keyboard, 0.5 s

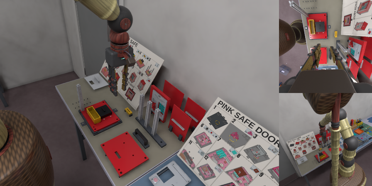R -52 486 618, -1 100 1, 81 1 58, 36. Base. Camera 1514, 4 63 77, 100 -7 0

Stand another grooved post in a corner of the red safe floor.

> d115 f7 s40
